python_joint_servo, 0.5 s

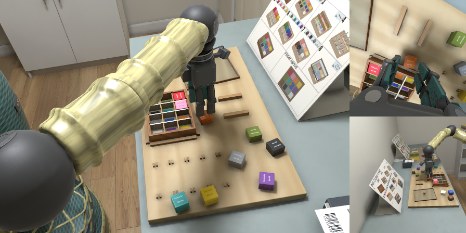R joints 129 49 56 107 113 80 51, 706 -258 89, -1 1 -100, -5 -100 -1, 47. Torso joints 444. Camera 499 -866 691, 15 69 -71, 95 -30 -10
arm.servo_j([2.251, 0.853, 0.973, 1.866, 1.978, 1.403, 0.892])
arm.gripper.move(0.047)
torso.move(0.444)

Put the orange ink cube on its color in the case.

arm.servo_j([2.238, 0.859, 0.969, 1.859, 1.963, 1.395, 0.841])
